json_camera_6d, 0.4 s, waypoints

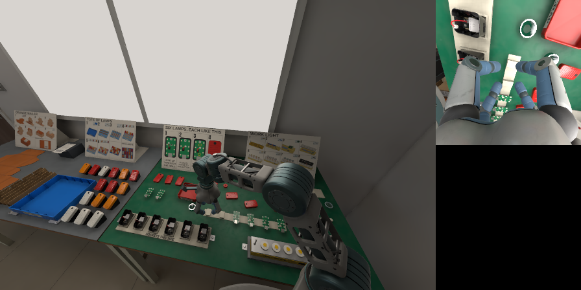R -45 292 688, 0 82 57, 69 -41 60, 48, tips 0 -34 157, 33 0 158, 0 33 158, -33 0 157. Base. Camera 712, 0 -82 -57
{"arm": {"position": [-0.045, 0.292, 0.688], "rotation": [-0.726, -0.388, 0.569, 0.688, -0.413, 0.597], "gripper": 0.048, "thumb": [0.000, -0.034, 0.157], "index": [0.033, 0.000, 0.158], "middle": [0.000, 0.033, 0.158], "ring": [-0.033, 0.000, 0.157]}, "base": [0.000, 0.000, 0.000]}

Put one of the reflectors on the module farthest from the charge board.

{"arm": {"position": [-0.131, 0.290, 0.737], "rotation": [-0.761, -0.369, 0.534, 0.648, -0.432, 0.627], "gripper": 0.048, "thumb": [0.000, -0.034, 0.157], "index": [0.034, 0.000, 0.158], "middle": [0.000, 0.034, 0.158], "ring": [-0.034, 0.000, 0.157]}, "base": [0.000, 0.000, 0.000]}
